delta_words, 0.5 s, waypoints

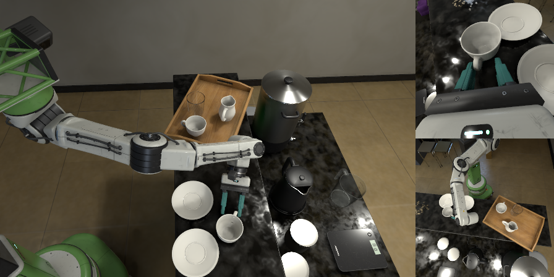R 107 876 363, -12 60 -79, -99 0 15, 46. Camera 916, 2 79 61, 100 -3 0

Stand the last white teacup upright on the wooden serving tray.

R left 2 away 1 tipaway 0 close 44
